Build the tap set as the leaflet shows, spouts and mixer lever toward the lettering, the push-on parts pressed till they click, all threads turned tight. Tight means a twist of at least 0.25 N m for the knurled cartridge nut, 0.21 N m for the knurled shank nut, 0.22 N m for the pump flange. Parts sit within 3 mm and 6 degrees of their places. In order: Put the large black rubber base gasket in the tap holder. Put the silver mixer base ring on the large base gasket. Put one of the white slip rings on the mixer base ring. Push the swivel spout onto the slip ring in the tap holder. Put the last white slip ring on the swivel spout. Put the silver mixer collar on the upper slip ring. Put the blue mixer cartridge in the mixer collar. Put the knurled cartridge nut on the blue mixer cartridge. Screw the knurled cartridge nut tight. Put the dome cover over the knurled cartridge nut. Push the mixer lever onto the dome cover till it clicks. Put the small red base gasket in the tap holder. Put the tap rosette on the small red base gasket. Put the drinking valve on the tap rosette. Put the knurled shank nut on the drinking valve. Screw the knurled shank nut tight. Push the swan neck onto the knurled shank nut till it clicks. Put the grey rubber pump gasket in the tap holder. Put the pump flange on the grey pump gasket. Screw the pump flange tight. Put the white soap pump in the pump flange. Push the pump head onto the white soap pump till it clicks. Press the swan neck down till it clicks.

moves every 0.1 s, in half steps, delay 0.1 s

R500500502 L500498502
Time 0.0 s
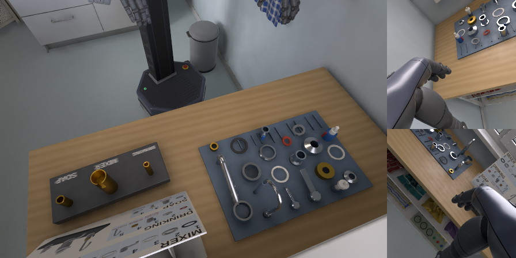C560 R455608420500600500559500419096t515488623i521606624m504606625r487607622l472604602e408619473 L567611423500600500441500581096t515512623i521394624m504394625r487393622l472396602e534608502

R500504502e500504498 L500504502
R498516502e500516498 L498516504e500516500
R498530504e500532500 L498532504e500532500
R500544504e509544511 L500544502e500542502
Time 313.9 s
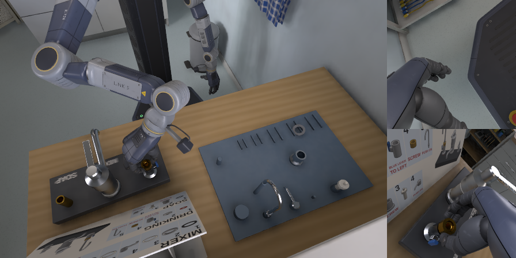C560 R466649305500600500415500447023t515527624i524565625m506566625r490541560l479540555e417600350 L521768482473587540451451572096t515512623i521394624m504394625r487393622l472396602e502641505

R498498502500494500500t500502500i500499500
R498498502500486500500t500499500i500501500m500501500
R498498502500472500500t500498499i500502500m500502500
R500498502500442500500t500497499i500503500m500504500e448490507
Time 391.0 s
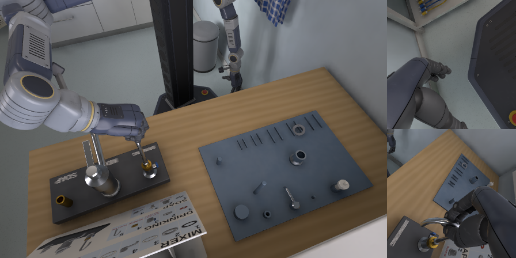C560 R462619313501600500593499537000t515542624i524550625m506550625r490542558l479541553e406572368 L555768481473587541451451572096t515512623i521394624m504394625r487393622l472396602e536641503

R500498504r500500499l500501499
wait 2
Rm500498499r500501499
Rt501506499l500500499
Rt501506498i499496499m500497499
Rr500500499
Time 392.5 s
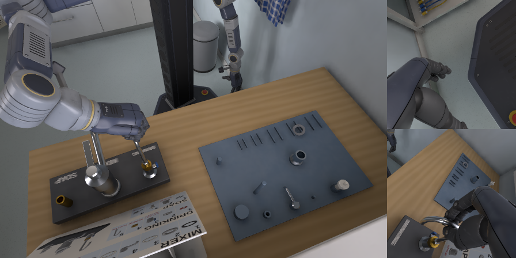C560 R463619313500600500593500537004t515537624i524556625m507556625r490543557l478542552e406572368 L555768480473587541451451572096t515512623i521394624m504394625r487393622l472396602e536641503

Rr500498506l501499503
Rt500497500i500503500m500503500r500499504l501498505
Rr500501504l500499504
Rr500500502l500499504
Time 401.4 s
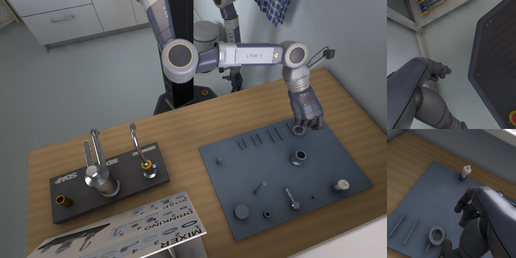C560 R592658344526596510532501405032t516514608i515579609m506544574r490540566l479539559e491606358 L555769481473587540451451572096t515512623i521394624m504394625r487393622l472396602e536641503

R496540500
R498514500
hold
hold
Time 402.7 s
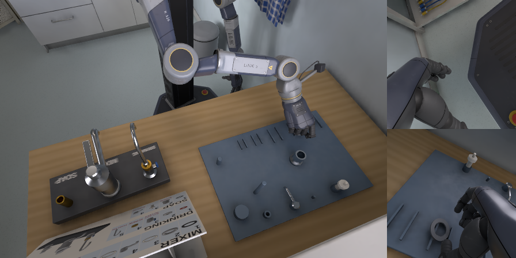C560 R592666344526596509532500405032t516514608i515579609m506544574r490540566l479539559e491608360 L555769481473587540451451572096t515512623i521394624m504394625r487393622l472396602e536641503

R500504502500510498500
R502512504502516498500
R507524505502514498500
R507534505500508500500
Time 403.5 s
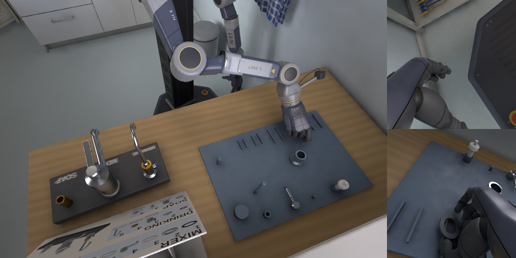C560 R594674345528596507522501403032t516514608i515579609m506544574r490540566l479539559e496611364 L555769481473587540451451572096t515512623i521394624m504394625r487393622l472396602e536641503

hold
hold
Rt501505498i501495498
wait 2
Rt500502500i500499500
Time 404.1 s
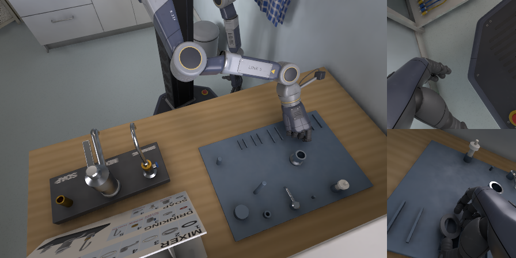C560 R594674345528596507522501403026t516518607i516575607m506544574r490540566l479539559e496611364 L555769481473587540451451572096t515512623i521394624m504394625r487393622l472396602e536641503

Rt500502500i500498500m500500499r500500499l500500499
Rt500502500i500498500m500500501r500500501l500500501
Rt500501500m500500499r499500500l500499500
Rt500501499i500498499m500500498r500500498l500500498
Rt500499500i500499500m500500501r499500500l501500500
Rt500501500i500498500m500500499r500500499l500501499
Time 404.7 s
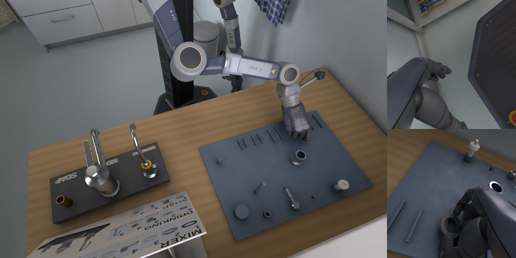C560 R594674345528596507522501403023t516520606i517572607m506544573r490540564l479539558e496611364 L555769481473587540451451572096t515512623i521394624m504394625r487393622l472396602e536641503

Rm500500498r500501498l500501499
R498500502t500502500i500497500r500500497l500500498
Rt500502499m500500497r500500497l500500498
Rr500500498
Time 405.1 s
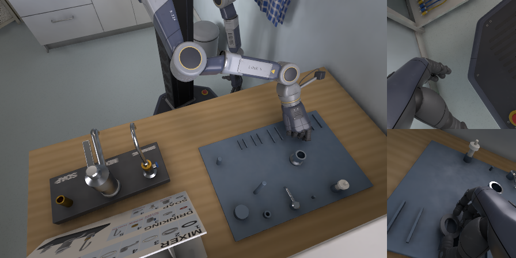C560 R594674345529596507522500403022t516521607i517571608m506544571r490540563l478540557e496611364 L555768481473587540451451572096t515512623i521394624m504394625r487393622l472396602e536641503

Rr500501499
Rt500501500i500498499r500501500
Rm500500501r500500501l501500501
Rt500499500i500499499r500500502
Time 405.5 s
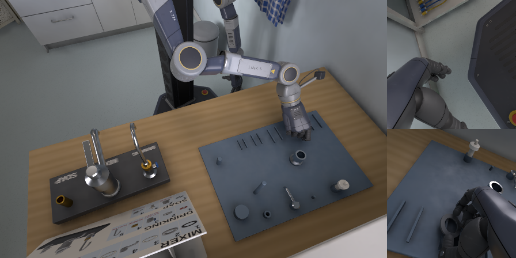C560 R594674345529596507522500403021t516521606i517571608m506544569r490541561l478540556e496611364 L555769481473587540451451572096t515512623i521394624m504394625r487393622l472396602e536641503

Ri500499500m500500502
Rr500500502l500500501
Rm500500502
Rt500501500
Rl500500501
R498482500
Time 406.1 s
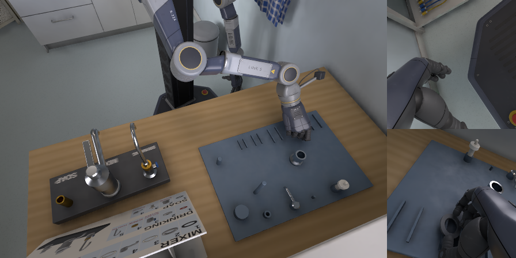C560 R594674345528596507522500403022t516521606i517571608m506544572r490541564l478540558e496611364 L555769481473587540451451572096t515512623i521394624m504394625r487393622l472396602e536641503

R498456500
R498432500r500500501
R498418500e496470478
R498410500e500464478
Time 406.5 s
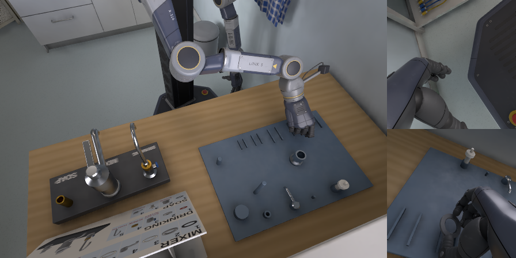C560 R594663345529596507522500403022t516521607i517571608m506544572r490541565l478540558e495607361 L555769481473587540451451572096t515512623i521394624m504394625r487393622l472396602e536641503

R498410500500500500500m500500501e504464482
R498412502e504464484
R498412502e505464485
R498410500e507462487
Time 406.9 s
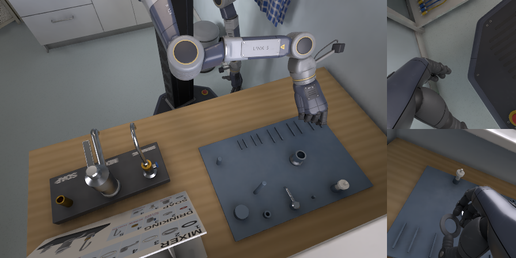C560 R594644345529595507522500402021t516521607i517571608m506544573r490541565l478540559e495599357 L555769481473587540451451572096t515512623i521394624m504394625r487393622l472396602e536640503

R498410500e507458487
R496412500e507458489
R490410497500502500500e505458489
R468422485500508502500e491464485
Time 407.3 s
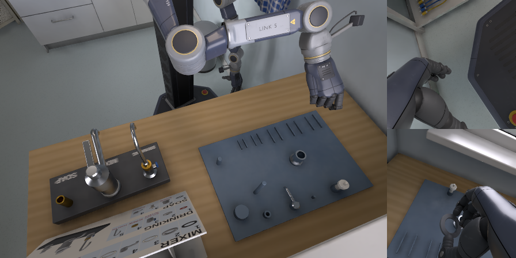C560 R594624344529595507522500402021t516521606i517571608m506544573r490541565l478540559e496589354 L555768481473587540451451572096t515512623i521394624m504394625r487393622l472396602e537640503

R435444468500514504500e468478477
R409466454500520504500e443492471
R392486446500524504500e431504472
R388500442501526506500e425510477
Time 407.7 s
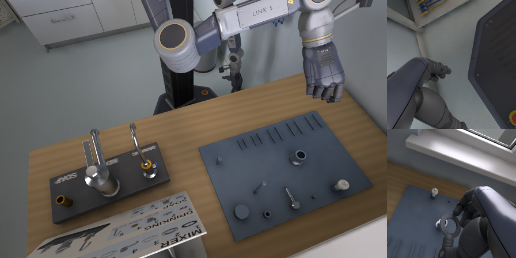C560 R578613336527596503510500400021t516521606i517571608m506544573r490541565l478540559e485587348 L555769481473587540451451572096t515512623i521394624m504394625r487393622l472396602e536641503

R388504442503526506500e426512483
R388502444503526506500e424510487
R388502444501526506500e425508491
R388502444501526508500e427506495
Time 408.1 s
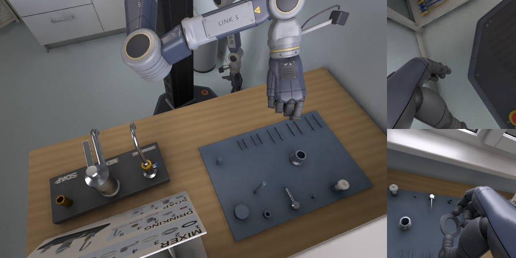C560 R553613324524597499490502401021t516521606i517571608m506544573r490541565l478540559e467589345 L555768481473587540451451572096t515512623i521394624m504394625r487393622l472396602e536640503

R388502444501526508500e430504499
R388500446501526506500e430504503
R387500450501526506500e430504507
R387500452501526506500e433502510
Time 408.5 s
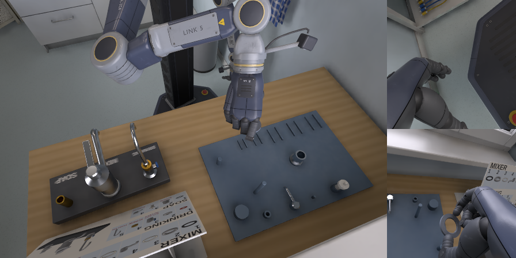C560 R528614311519598496470502405021t516521606i517571608m506544573r490541565l478540559e451591346 L555768481473587540451451572096t515512623i521394624m504394625r487393622l472396602e536641503

R385500455503526506500e433502514
R384500459503526506500e433504518
R382502463503526506500e438502520
R382502465503526506500e440500522
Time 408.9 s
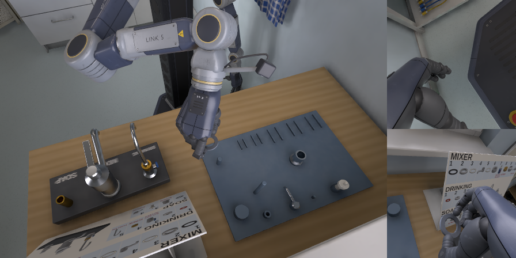C560 R498615300513599494449502414021t516521606i517571608m506544573r490541565l478540559e436591350 L555768480473587540451451572096t515512623i521394624m504394625r487393622l472396602e536641503

R380500467503526506500e442498524
R381500471503526506500e442498528
R379500477503526506500e447498529
R380500479502526504500e452496529
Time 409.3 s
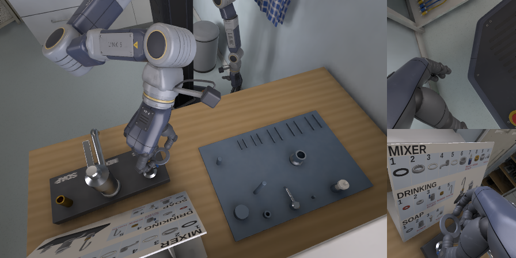C560 R475615294509599494435502424021t516521606i517571608m506544573r490541565l478540559e423591356 L555768481473587541451451572096t515512623i521394624m504394625r487393622l472396602e536640503

R380500479504526504500e456496528
R378498479505526506500e462494526
R380498479505526506500e466490523
R380500479502526504500e470488521
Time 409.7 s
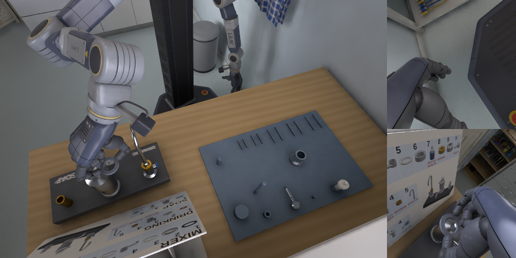C560 R447615289505600497421502439021t516521606i517571608m506544573r490541565l478540559e414589362 L555768480473587540451451572096t515512623i521394624m504394625r487393622l472396602e536641503

R380500479502524504500e474486519
R380502479503524506500e481488514
R382504479503526506500e489486507
R404524485502522504500e494498505
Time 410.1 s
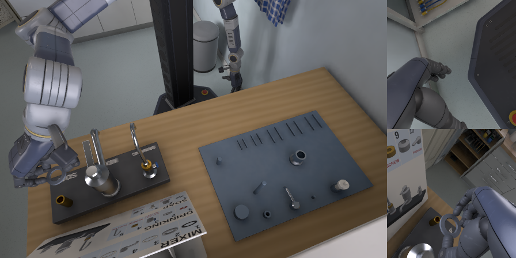C560 R420616284502600499411501455021t516521606i517571608m506544573r490541565l478540559e410586365 L555768481473587541451451572096t515512623i521394624m504394625r487393622l472396602e536641503

R439556492502514502500e499518508
R470578497500506502500e503536510
R490586501e505544512
R500588502e507542511
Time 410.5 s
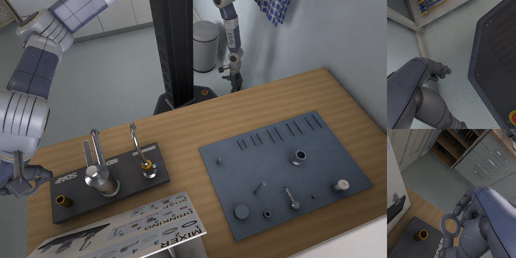C560 R407630282501600501407501464021t516521606i517571608m506544573r490541565l478540559e411593367 L555768481473587541451451572096t515512623i521394624m504394625r487393622l472396602e536641503

R502586502e509538509
R502578504
R502564504
R502542502
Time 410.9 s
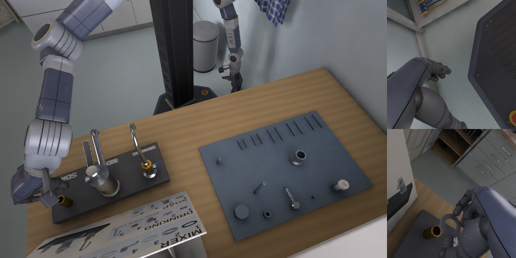C560 R407650282501600500407501463021t516521606i517571608m506544573r490541565l478540559e413601369 L555768480473587541451451572096t515512623i521394624m504394625r487393622l472396602e536641503

R502516502
R500500504
hold
hold
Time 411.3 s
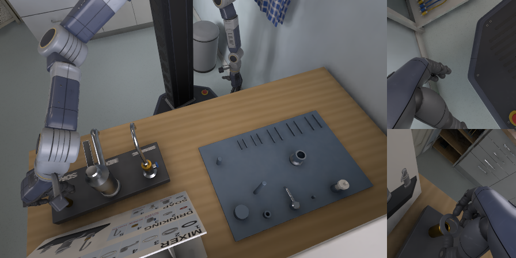C560 R407652282500600500407500463021t516521606i517571608m506544573r490541565l478540559e413602369 L555768481473587541451451572096t515512623i521394624m504394625r487393622l472396602e536641503

R500498502
hold
R500502502497500506500
R500508502493500511500
R500512502493500509500
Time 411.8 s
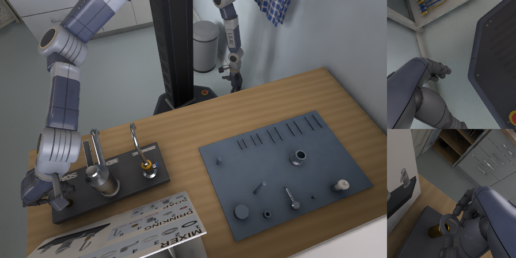C560 R407653282497600499407497463021t516521606i517571608m506544573r490541565l478540559e414603370 L555768481473587541451451572096t515512623i521394624m504394625r487393622l472396602e536641503

R500512502495500507500
hold
R502500504
hold
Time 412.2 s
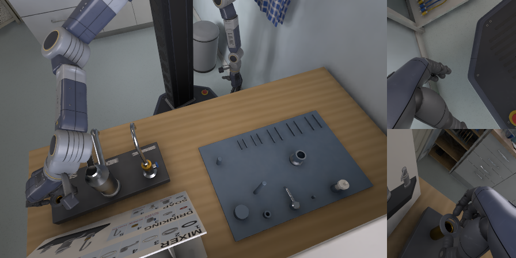C560 R407655282493600495407492464021t516521606i517571608m506544573r490541565l478540559e414604370 L555768480473587541451451572096t515512623i521394624m504394625r487393622l472396602e536641503

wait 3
R500498504
hold
R500498504
hold
hold
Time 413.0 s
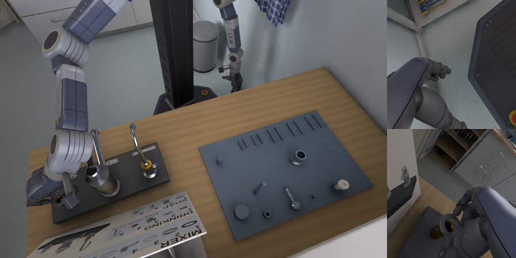C560 R407656282493600496407492464021t516521606i517571608m506544573r490541565l478540559e414604371 L555768481473587541451451572096t515512623i521394624m504394625r487393622l472396602e536641503

R500504502
R500510502496500500500
R500510504
R500508504
hold
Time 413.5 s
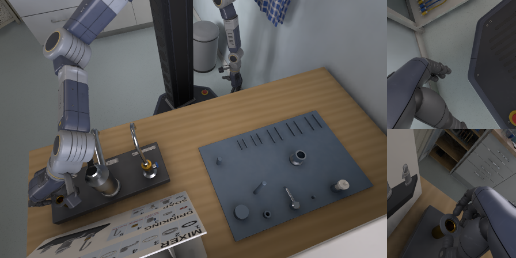C560 R407658282493600494407492464021t516521606i517571608m506544573r490541565l478540559e414606371 L555768481473587541451451572096t515512623i521394624m504394625r487393622l472396602e536641503

hold
hold
R500502502
R500504502
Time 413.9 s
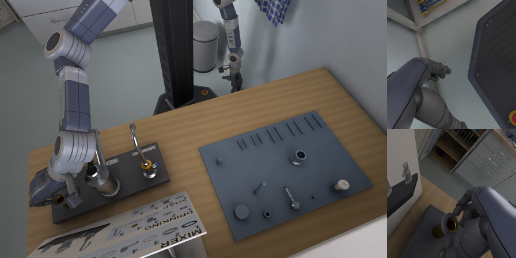C560 R407658282493600494407491464022t516521607i517571608m506544573r490541565l478540559e414606371 L555768480473587541451451572096t515512623i521394624m504394625r487393622l472396602e536641503

hold
hold
hold
hold
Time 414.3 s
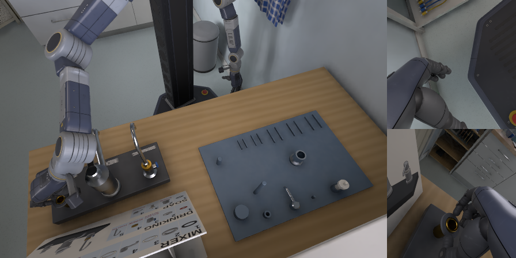C560 R407659282493600494407492464022t516521607i517571608m506544573r490541565l478540559e414606371 L555768480473587541451451572096t515512623i521394624m504394625r487393622l472396602e536641503

R500504502e500496496
R500512502
hold
hold
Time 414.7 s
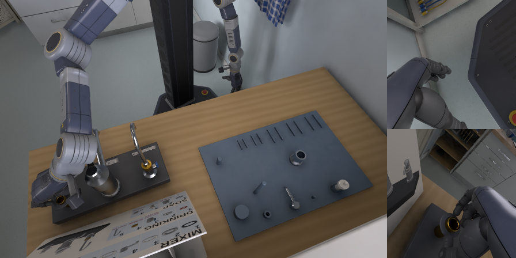C560 R407661282493600494407492464022t516521607i517572608m506544573r490541565l478540559e414606371 L555768481473587541451451572096t515512623i521394624m504394625r487393622l472396602e536641503

R500498502
hold
hold
Ri500499500
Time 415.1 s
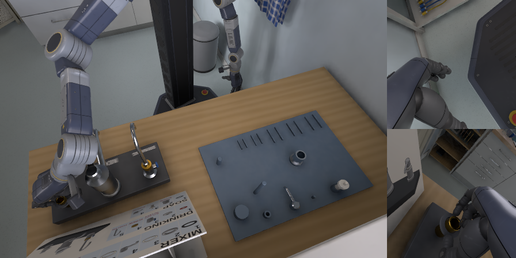C560 R407661282493600494407491464022t516521607i517572608m506544573r490541565l478540559e414606371 L555768481473587541451451572096t515512623i521394624m504394625r487393622l472396602e536641503

Rt500499500i500501500
Rt500497500i500502500
Rt499496500i499504500
Rt499495501i499507500
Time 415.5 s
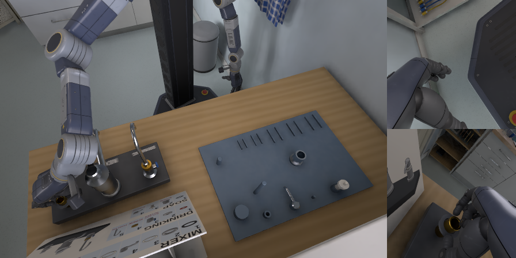C560 R407661282493600494407491464025t516519607i517573608m506544573r490541565l478540559e414606371 L555768480473587541451451572096t515512623i521394624m504394625r487393622l472396602e536641503

Ri499505500r500500501l500500501
Rt500498501m500500501
hold
hold
R500494502
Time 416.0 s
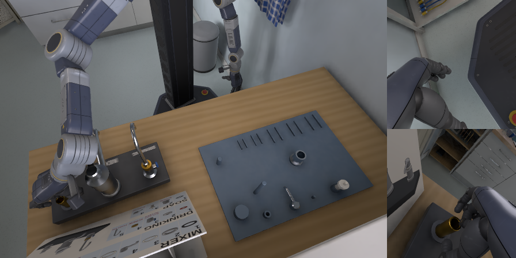C560 R407661282493600494407491464032t515515608i516579608m506544574r490541566l478540559e414606371 L555768481473587541451451572096t515512623i521394624m504394625r487393622l472396602e536641503

R500478504
R500460504
R502456502
R502462502
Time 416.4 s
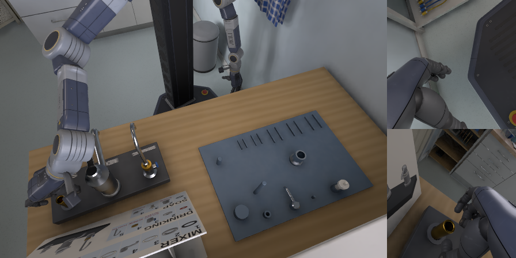C560 R407654282493600494407491464032t516515608i516579608m506544574r490541566l478540559e413604371 L555768481473587540451451572096t515512623i521394624m504394625r487393622l472396602e536641503

R500478502
R500492502
hold
Rl501499500
hold
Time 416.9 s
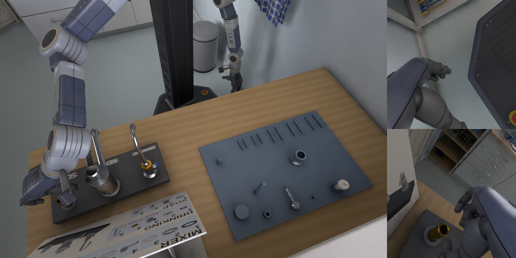C560 R407652282493600494407492464032t516515608i516579608m506544574r490541566l479539560e413603371 L555768480473587540451451572096t515512623i521394624m504394625r487393622l472396602e536641503

Rt501499503i500503505m500500504
Rt502492512i502512514m499504522
Rt500482515i504520515m499526543
Rt496477511i505521509m500552544
Rt499482503i505510503m501555526
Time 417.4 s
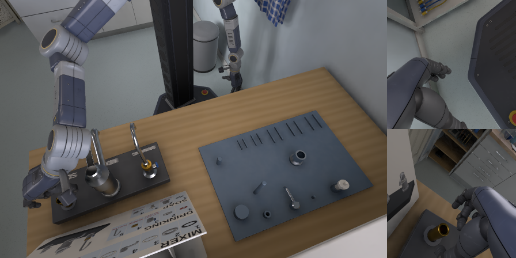C560 R407652282493600494407492464072t515497624i519601624m505568619r490541566l479539560e413603371 L555768481473587541451451572096t515512623i521394624m504394625r487393622l472396602e536641503

Rt500492500i504502501m501533507
Rt501496499i503502499m501516499
Ri502502499
Rt500499500
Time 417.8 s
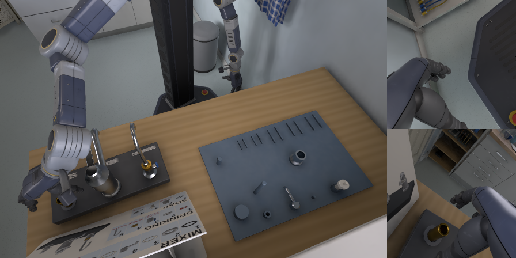C560 R407652282493600494407491464096t515488623i524605624m506605625r490541566l479539560e413603371 L555768481473587541451451572096t515512623i521394624m504394625r487393622l472396602e536641503

Rm500502500
hold
R500488504t500506501i500490501m500493500
R500462504t500513501i500483501m500487500e491480495
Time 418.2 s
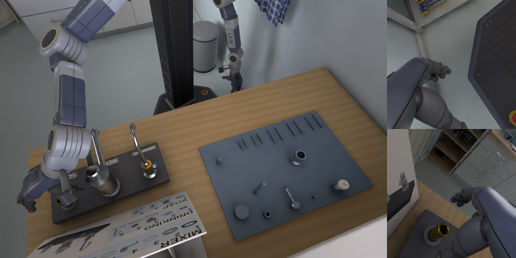C560 R407651282493600494407491464096t515488623i524603625m506605625r490541566l479539560e412603371 L555768480473587541451451572096t515512623i521394624m504394625r487393622l472396602e536641503

R500438502t500515501i500485501m500487500e487468493
R498422502i500487500m500487500
R500412502i500487500m500488500
R500410504m500488500
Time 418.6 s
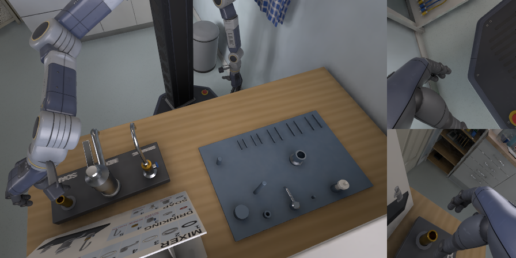C560 R407635282493600494407491464065t515505626i524582625m506587625r490541566l479539560e410596369 L555768481473587541451451572096t515512623i521394624m504394625r487393622l472396602e536641503

R506412503t500502498i500495500m500490500e493458489
R519414506502494500500t500510499i500498500m500495500e495458488
R543426512502486500500t500512500m500497500e497468492
R582456518500474500500t500506500i500496500m500497500e500488496
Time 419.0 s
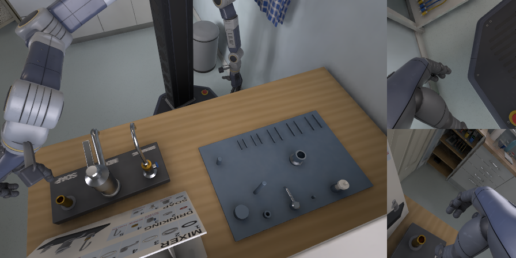C560 R412617283494600494409492459050t515512624i524577625m506578625r490541566l479539560e409588367 L555768481473587541451451572096t515512623i521394624m504394625r487393622l472396602e537640503

R611484524502464500500t499500500i500500501m500499500e504506498
R621496527502460500500t500504500i500499500m500498500e510514495
R623498527502460498500t501515498i499495499m500494499r500500498l500501498e515510489
R621498527504460498500t500503500i500501499m500501500r500499500l500501500e519506484
